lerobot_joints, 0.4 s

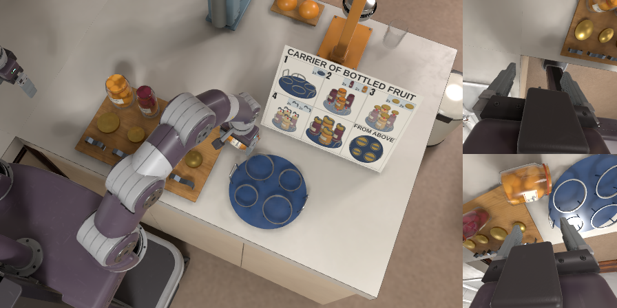R joints 18 45 16 86 6 36 -13, 479 -307 1055, -3 8 -100, -18 -98 -7, 80. L joints 23 7 18 122 0 34 -23, 333 304 1183, 0 0 -100, 0 -100 0, 94. Torso joints 903. Base. Camera -11 -515 2330, 33 15 -93, 41 -91 0
{"right_j1.pos": 17.8, "right_j2.pos": 44.6, "right_j3.pos": 16.2, "right_j4.pos": 86.0, "right_j5.pos": 6.3, "right_j6.pos": 36.2, "right_j7.pos": -12.6, "right_grip.pos": 85, "left_j1.pos": 23.1, "left_j2.pos": 6.8, "left_j3.pos": 17.7, "left_j4.pos": 122.0, "left_j5.pos": 0.1, "left_j6.pos": 33.6, "left_j7.pos": -23.2, "left_grip.pos": 100, "t1.pos": 902.6, "forward.pos": 0.0, "left.pos": 0.0, "turn_left.pos": 0.0}

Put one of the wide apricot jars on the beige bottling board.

{"right_j1.pos": 22.0, "right_j2.pos": 51.2, "right_j3.pos": 13.8, "right_j4.pos": 78.7, "right_j5.pos": 13.9, "right_j6.pos": 43.2, "right_j7.pos": -7.1, "right_grip.pos": 100, "left_j1.pos": 23.1, "left_j2.pos": 6.8, "left_j3.pos": 17.7, "left_j4.pos": 122.0, "left_j5.pos": 0.0, "left_j6.pos": 33.6, "left_j7.pos": -23.1, "left_grip.pos": 100, "t1.pos": 902.5, "forward.pos": 0.0, "left.pos": -0.1, "turn_left.pos": 0.0}
